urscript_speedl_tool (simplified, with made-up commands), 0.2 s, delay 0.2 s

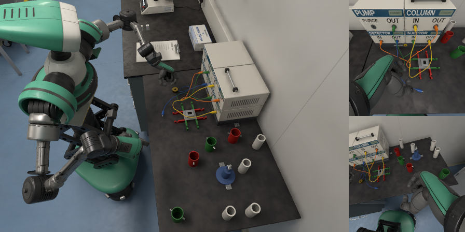R -155 748 429, -5 73 68, 92 30 -25, 14, tips 17 27 106, 17 67 108, 7 44 74, -10 40 66, -21 40 59. L -34 862 801, 4 83 -56, -87 -25 -43, 13, tips 17 -27 106, 17 -67 108, 7 -43 74, -10 -40 66, -21 -40 59. Base. Camera 1016, 0 82 58, 100 1 0

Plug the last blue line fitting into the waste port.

right: speedl(in_tool([0.000, 0.000, 0.000, 0.00, 0.00, 0.00]), a=5)
right: rq_move(219)
right: set_thumb([0.000, 0.000, 0.000])
right: set_index([0.000, 0.000, 0.000])
right: set_middle([0.000, 0.000, 0.000])
right: set_ring([0.000, 0.000, 0.000])
right: set_little([0.000, 0.000, 0.000])
left: speedl(in_tool([-0.059, 0.025, 0.148, -0.09, -0.10, 0.72]), a=5)
left: rq_move(218)
left: set_thumb([0.000, 0.000, 0.000])
left: set_index([0.000, 0.000, 0.000])
left: set_middle([0.000, 0.000, 0.000])
left: set_ring([0.000, 0.000, 0.000])
left: set_little([0.000, 0.000, 0.000])
set_base([0.000, 0.000, 0.00])
